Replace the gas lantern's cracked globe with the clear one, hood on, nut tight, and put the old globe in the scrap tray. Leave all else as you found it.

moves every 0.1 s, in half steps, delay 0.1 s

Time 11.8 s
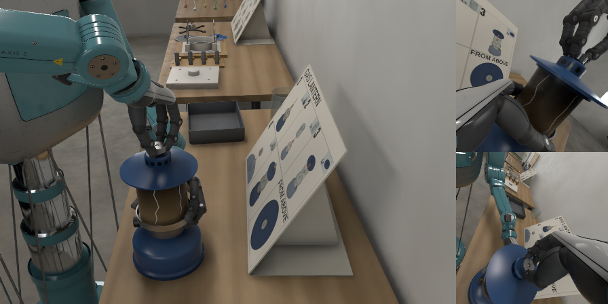C530 R469590413500600500537500593016t512532624i525564625m506562624e399528366 L468624413461526412408500540095t515510623i522397624m504404626e431603528

R498500501498396501500
R498500501498396501500e582512571
R498500501498396501500
R498500501497396499500
R498500501497396499500e561498584
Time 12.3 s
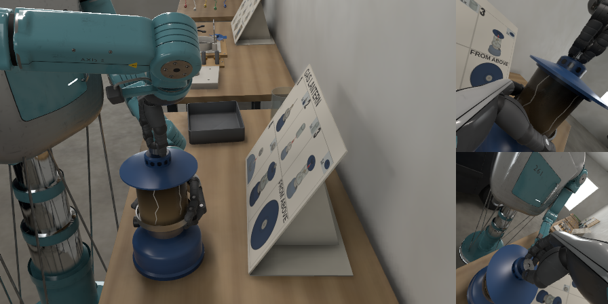C530 R469590414500600501446499584017t513531624i524564625m506562624e419533384 L468624413461526412409500540095t515510623i522397624m504404626e431603528

R498500501497394499500
R498498501496402500500t508533485m500488494
R497498499496420500500
R499500498496444500500e511486528
R498500496497472499500t505533485i497479492m499490495
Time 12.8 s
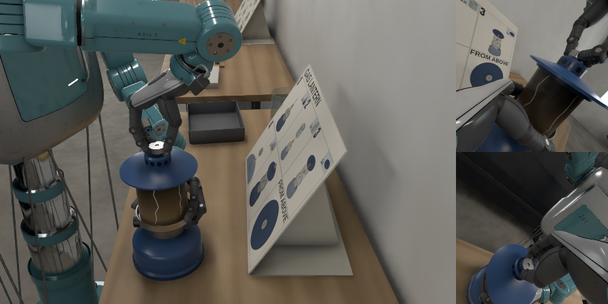C530 R469590414500600501401500516017t516531624i524565625m506561624e427531399 L468625413461526412409500541094t516510623i522398624m504405626e431603528

hold
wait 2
Rt503521493i497487496m500494498
Rt501504499i499498499m500499499
Rt500499500i500501500m500501500
R500500496497502499500t500499500i500502500m500502500
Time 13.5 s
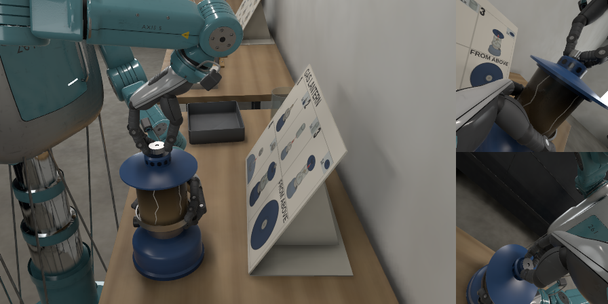C530 R469590414500600501400500509019t516529624i525565625m505561624e427530399 L468625413461526412409500541094t515511623i522398624m504405626e431603528

Rt500499500i500502500m500502500
R499500498498506501500t501499500i500502500m500502500
R499500498498524501500t500493500i500506500m500508501
R499500498499548498500t500491500i499506500m501511501
R501500497499574498500m501507501
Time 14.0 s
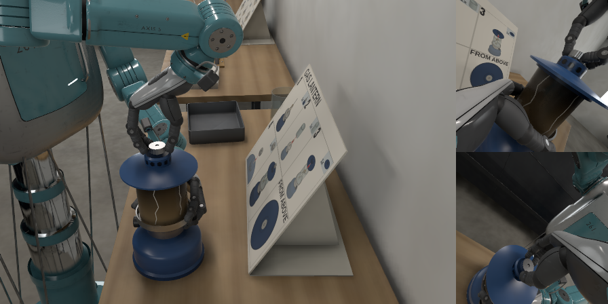C530 R468590414500600500402500522030t516524624i526571625m505568625e426531397 L468625413461526412409500541094t515511623i522398624m504405626e431603528

R499500498500594500500t500498500i499501500e469502442
R499500498500602500500i499500500
R499498498502604499500
R497500499502606499500m500501500e428494413
R497500499502606499500
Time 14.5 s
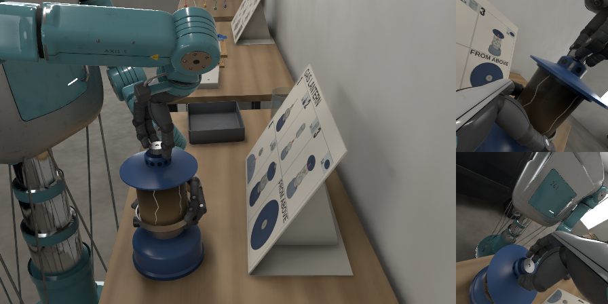C530 R469590413500600499455501589038t515520624i524573625m506572625e413531378 L468625413461526412409500541094t515511623i522398624m504405626e431603528

R498498501502604499500
R498498501502604499500e421480438
R498500501502600499500
R498500501501596497500e444452467
R498498501501580497500
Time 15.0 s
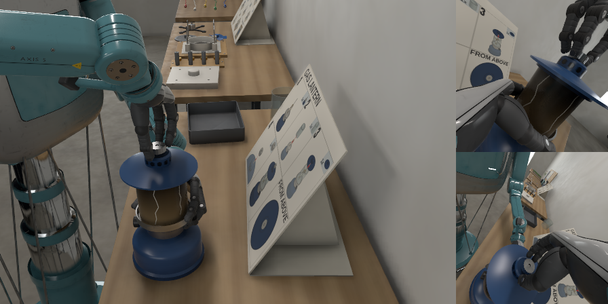C530 R468590413499600500546501589038t515520624i524573625m506573625e395524364 L468625413461526412409500540094t515511623i522398624m504405626e431603528

R498498501502564499500e480436501
R498500501500556500500 Li498524503
R498500501500554500500
R496500502500552500500e501466511
R496500502500552500500e499506498
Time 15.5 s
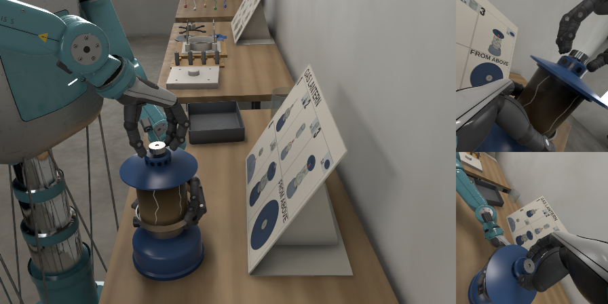C530 R468590413500600500585500553038t515520624i524573625m506573625e393510366 L468625413461526412409500541094t515511623i522398624m504405626e431603528

R500500500502554499500
R503500501502558499500
R503498501500576500500
R501498502500594500500
R501498502499604498500e562502541
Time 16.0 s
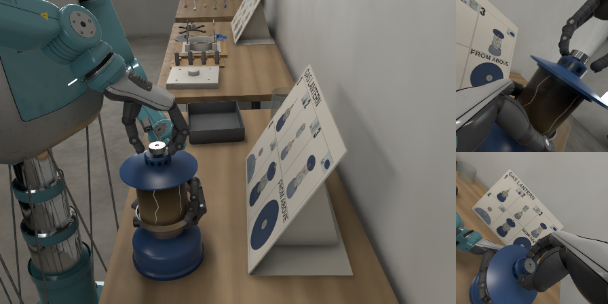C530 R468590414499600501600501491038t515520624i524573625m506573625e398514367 L468625413461526412409500540094t515511623i522397624m504405626e431603528

R501500502497606499500
R501500502498606501500e576500565
R500500500500604500500
R500502500498604501500e565514569
R498502501499602503500
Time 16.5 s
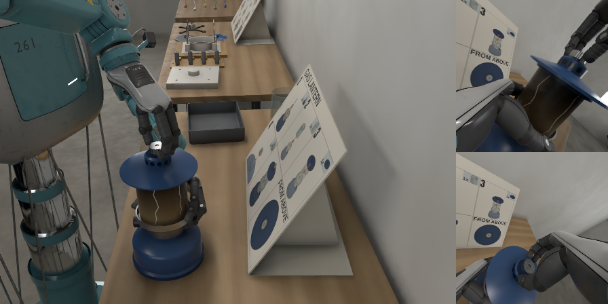C530 R468589414501600500550500413038t515520624i524573625m506573625e416515383 L468625413461526412409499540094t515511623i523397624m504405626e431603528

R499500503501586502500
R499500503501564502500
R498500501498536501500
hold
hold
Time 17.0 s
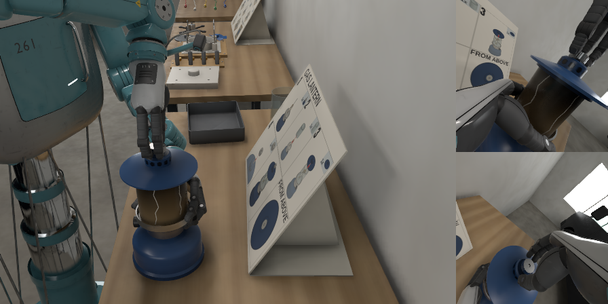C530 R468589414500600500493500400038t515520624i524573625m506573625e422519391 L468625413461526412409500540094t516511623i523397624m504405626e431603528

hold
Rt500506500i500494500m500494500
Rt500511500i500489500m500489500
Rt500504500i500498500m500498500
R499500498500498500500i500499500m500499500
Rt500503500m500496500
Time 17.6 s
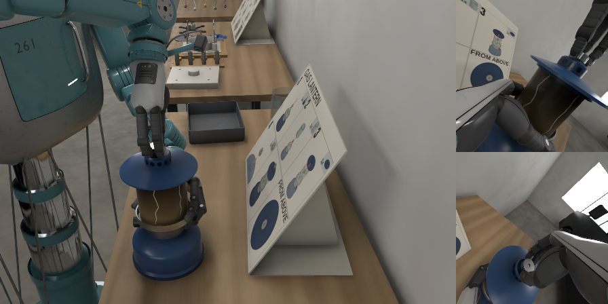C530 R468589414500600499493499400025t516527624i524567626m506567625e422519391 L468625413461526412409500540094t515511623i523397624m504405626e431603528

R500498500500496500500t500504499i500496499m500496499
R500498500500476500500t500510497i499494498m500495498e491486491
R500500500502452499500t501515496i499491498m500494497
R500500500502428499500t501514496
R499498498500410500500t501512497i499493499e455476449
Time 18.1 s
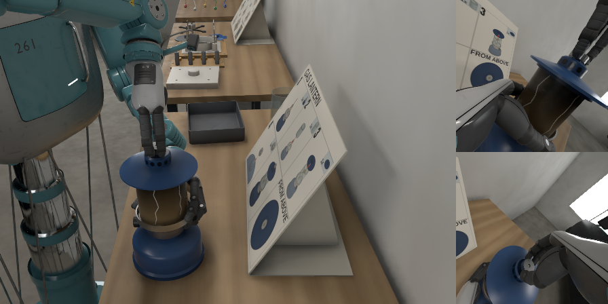C530 R468590414500600500519500402020t516530624i524565625m506564625e418516386 L468625413461526412409499540094t515511623i523397624m504405626e431603528

R499498498500400500500t501513496i499493498m500494498
R500498500500398500500
R499498498500400500500e433496439
R497500499500400500500
R498500501501398502500e432496453
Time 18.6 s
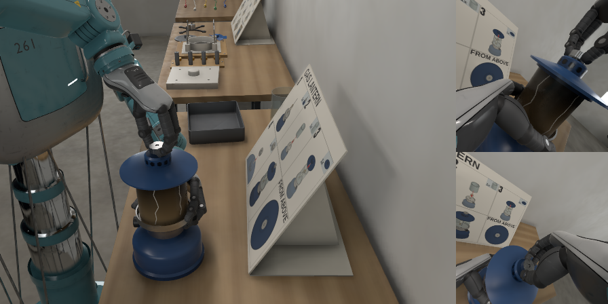C530 R468589414500600500589500455019t516530624i524565625m506564625e401514370 L468625413461526412409499540094t515511623i523397624m504405626e431603528

R499500498503402501500
R500500500502418499500e462488481
R498500501502434499500e484474499
R498498501501442502500
R500498500500444500500e497500499
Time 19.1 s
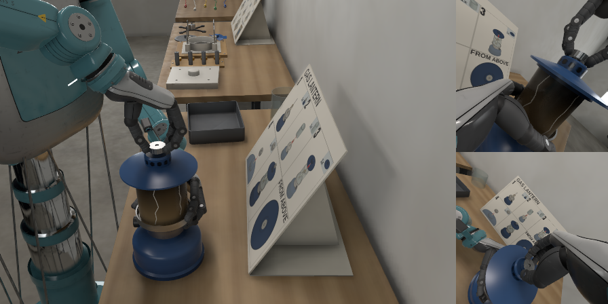C530 R468589413500600500595500530019t516530624i524565625m506564625e393509366 L468625413461526412409500540094t515511623i523397624m504405626e431603528

R500500500500444500500e492538484
R500498500500444500500t500510497i499494498m500496498
R500498500500444500500t500509498i499495499
R500498500500434500500
R500498500500422500500t500511497i498494498
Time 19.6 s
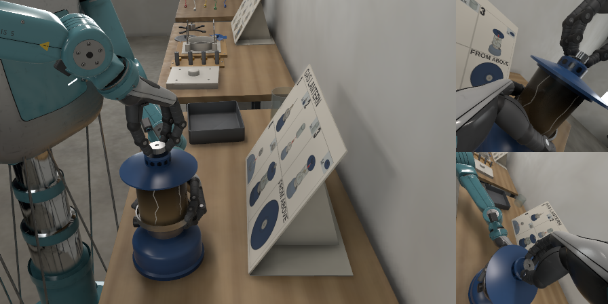C530 R468589413500600500568500573020t516530624i524565625m506564625e393522363 L468625413461526412409499541094t516511623i523397624m504405626e431603528

R500500500500412500500t500513496i498492498m500494498e546546522
R500500500500404500500
R500498500500398500500e572526552 Lt499487502m503502500
R500498500500396500500
R500500500499398498500e576504574
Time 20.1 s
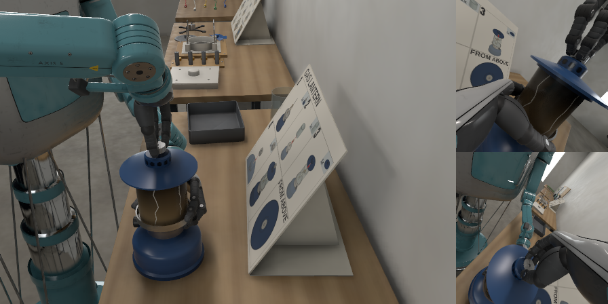C530 R468589413499600500489500599019t516530624i524565625m506564625e410532374 L468625413461526412409499540094t516510623i523397624m504405626e431603528

R498500501499398498500
R498498501497398499500
R500498500496398500500
R500498500496406500500e543494570
R500498500497424499500
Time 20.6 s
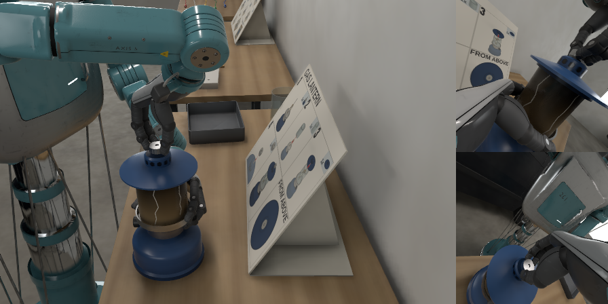C530 R469589414500600501414499550019t516530624i524565625m506564625e425532394 L468625413461526412409500541094t516510623i523397624m504405626e431603528

R500498500497448499500
R500498500497474499500
hold
hold
Rt499510497i499494498m500496498
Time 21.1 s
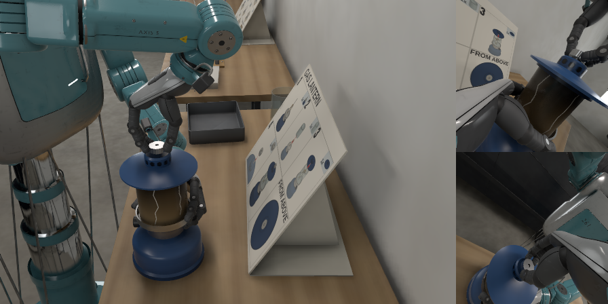C530 R469589414500600501402499521019t516530624i524565625m506564625e427532398 L468625413461526412409500541094t516510623i523397624m504405626e431603528

Rt500504499i500498499m500499499
Rt500499500i500501500m500501500
R499498498498506501500t500499500i500501500m500501500
R499498498500524500500t500498500i500501500m500502500
R499500498500548500500t500498500i500502500m500502500e489496477
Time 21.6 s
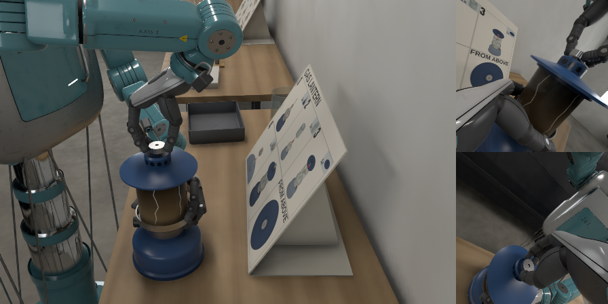C530 R469589414500600500404500528023t516528624i524567625m505566625e426532397 L468625413461526412409500541094t516510623i523397624m504404626e431603528

R499500498500574500500t500495500i500505500m500505500
R499500498500592500500t499494500i500506500m500506500
R497502499500600500500m501505500
R497500499500602500500t499497500e434498414
R497498499502602499500
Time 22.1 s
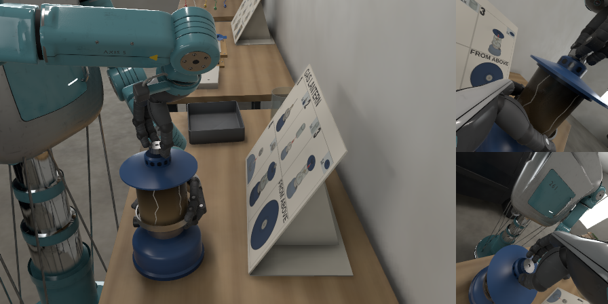C530 R468589413499600499455501589036t515522624i524573625m506572625e415532380 L468625413461526412409500541094t516510623i523397624m504405626e431603528

R497498499502602499500e420488423
R497500499502602499500
R498500501501600497500e425474446
R498500501501596497500
R498498501502592499500e450450475
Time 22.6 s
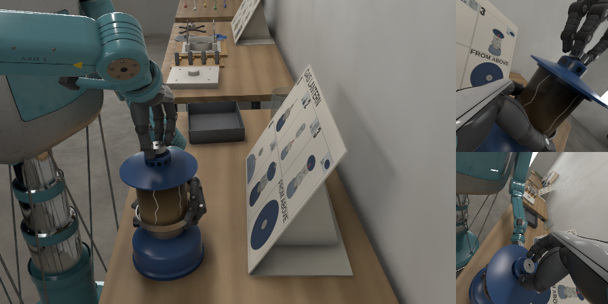C530 R468589413500600499544501590037t515521624i524573625m506573625e396526364 L468625413461526412409500541094t516510623i523397624m504404626e431603528

R498500501502578499500
R498498501502564499500e488430508
R498500501500558500500e499432516
R498498501500556500500e503456514
R497500504500556500500e497496499
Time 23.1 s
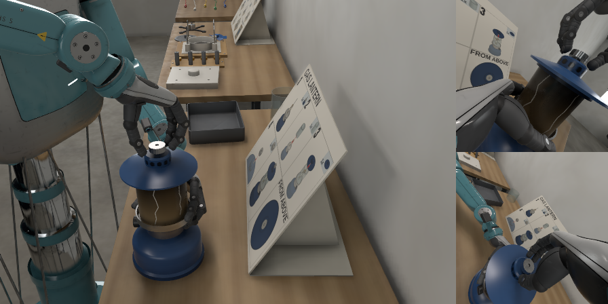C530 R468589413500600500588501548037t515521624i524573625m506573625e393511365 L468625413461526412409500541094t516510623i523397624m504405626e431603528

R498500501500560500500e497528490
R500500500500564500500e504546489
R502498499499574498500
R502498499499590498500
R501498502499600498500e561498539
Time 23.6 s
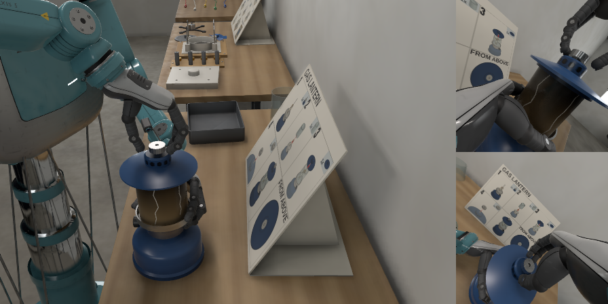C530 R468589413500600500599500484037t515521624i524573625m506573625e396518366 L468625413461526412409500541094t516510623i523397624m504405626e431603529

R501500502500602500500
R501500502500602500500
R501502502500602500500e573500567
R499502503498602501500e568496571
R500498500498602501500
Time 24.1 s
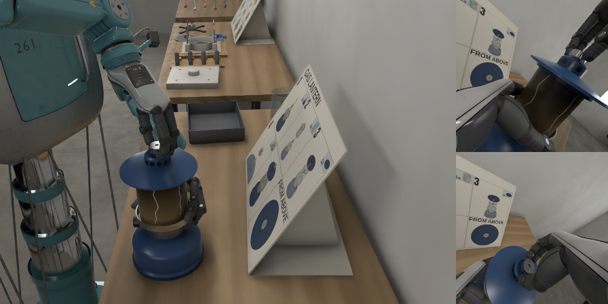C530 R468589414501600501553500415037t515521624i524573625m506573625e411518377 L468625413461526412409500541094t516510623i523397624m504405626e431603529

R498500501499588503500e545512556
R498502501499570503500e533498549
R499500503498542501500
R500498500500516500500
R500500500500504500500
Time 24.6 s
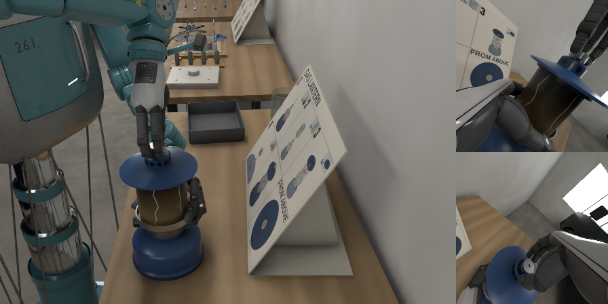C530 R468589414500600500493500400037t515521624i524573625m506573625e422519390 L468625413461526412409500541094t516510623i523397624m504405626e431603528

hold
Rt500501500i500499500m500499500e499492503
R497500499500498500500t500507500i500493500m500494500
R499500498t500508500i500491500m500492500
Rt500505500i499498500m500499500
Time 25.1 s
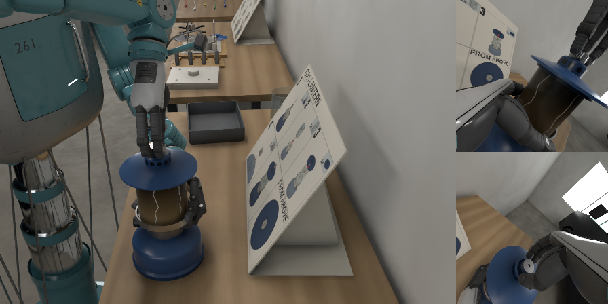C530 R468589414500600500493500400026t515526624i524568626m506568625e422518391 L468625413461526412409500541094t516510623i523397624m504405626e431603529

Rt500500501i500498500m500499500
R500500500500498500500t500499500
Rt501506498i500495499m500496499
R497500499500482500500t501513496i499492498m500493498
R497500499500460500500t501514496i499492498m500493498
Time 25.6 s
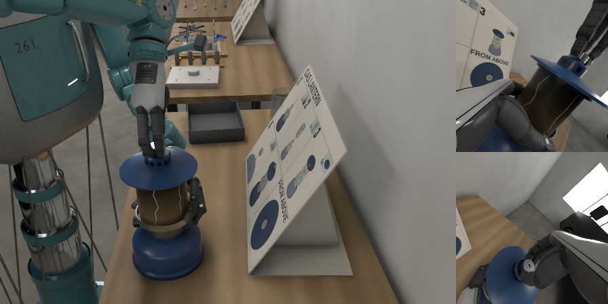C530 R468589414500600500499500400021t516529624i524564625m506565625e421518390 L468625413461526412409500541094t516510623i523397624m504405626e431603529

R497498499500434500500t500512497i499494498
R499498498500414500500t500513496i499494498e458478451
R499498498500402500500
R497498499500398500500t500514496e438486437
R497498499502398499500
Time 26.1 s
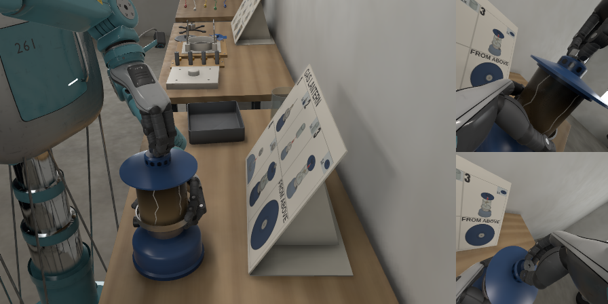C530 R468589414500600500569500428019t516529624i524563625m507564625e410514377 L468625413461526412409500541094t516510623i523397624m504404626e431603529

R498498496502398499500e426494440
R498498496500396500500
R499498498500398500500
R498500496502410499500e455494475
R498500496502428499500e474476493
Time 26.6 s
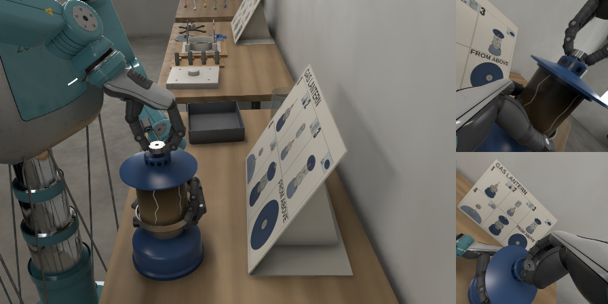C530 R468589413500600500599500510019t517530624i524564625m507565625e394513365 L468625413461526412409500541094t516510623i523397624m504405626e431603529

R499498498501438502500t498512497m499494498
R501498497500442500500
R501500497502444499500e494530487
R501498497502446499500
R501498497500444500500
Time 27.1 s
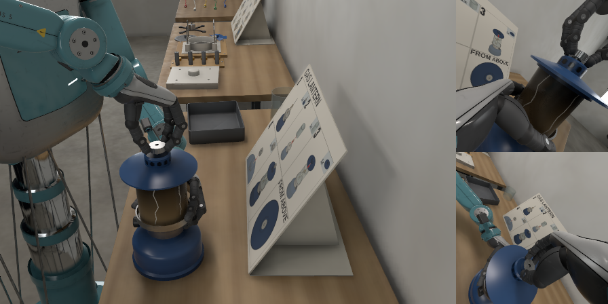C530 R468589413500600500580500560019t516530624i524564625m506565625e392515364 L468625413461526412409500541094t516510623i523397624m504404626e431603529

R501498497500436500500
R501498497502424499500
R501498497502414499500
R501498497500404500500e561538535
R502500499501400502500
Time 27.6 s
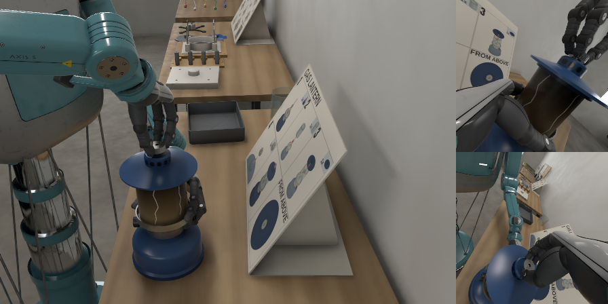C530 R468589413500600499521501598019t516531624i524564625m506565625e400529367 L468625413461526412409500541094t516510623i523397624m504405626e431603528

R502498499501398502500e580518563
R502498499500398500500
R503498501500398500500e576502583
R503498501500398500500m500492497
R501498502498398501500
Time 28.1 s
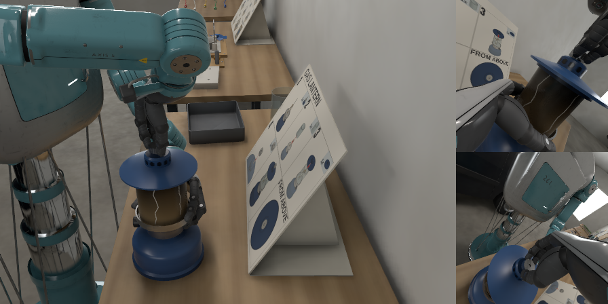C530 R468589413500600500433500575019t515531624i524564625m506565625e420532386 L468625413461526412409500541094t516510623i523397624m504404626e431603529

R501498502498402501500
R501498502498420501500
R500498500500442500500e516490532
R500498500500470500500
hold
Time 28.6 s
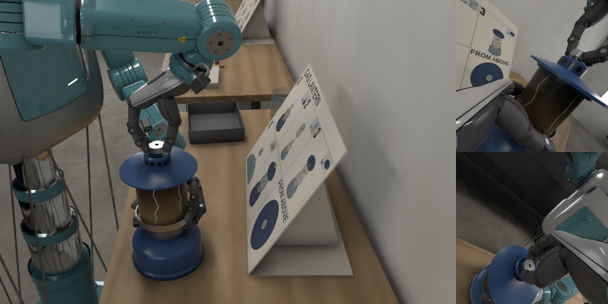C530 R469589413500600501402500521019t515530624i524564625m506565625e427531398 L468625413461526412409500541094t516510623i523397624m504405626e431603529

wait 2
Rt499511497i499494499m500493498
Rt499505499i500497500m500497499
Rt500499500i500501500m500501500
R500498500500504500500t500499500
R500500500500524500500t500499500i500502500m500502500
R500500500500548500500t500498500i500502500m500502500
